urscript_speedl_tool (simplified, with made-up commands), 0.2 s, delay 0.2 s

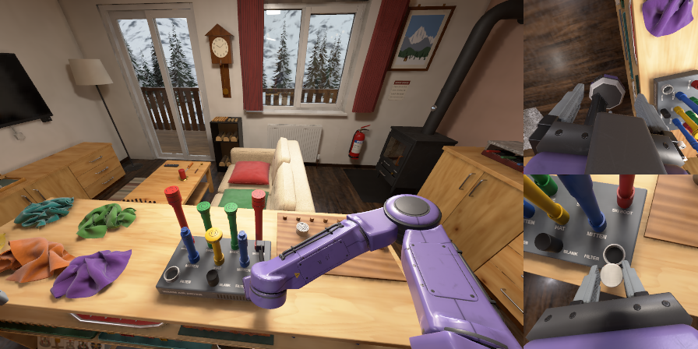R -14 583 278, -14 89 43, 95 0 31, 40. L -534 381 110, 0 100 0, 48 0 88, 94. Base. Camera 712, 0 54 84, 100 0 0

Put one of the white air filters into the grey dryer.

right: speedl(in_tool([0.019, 0.008, 0.039, 0.00, 0.00, 0.00]), a=5)
right: rq_move(155)
left: speedl(in_tool([0.000, 0.000, 0.000, 0.00, 0.00, 0.00]), a=5)
left: rq_move(0)
set_base([0.000, 0.000, 0.00])
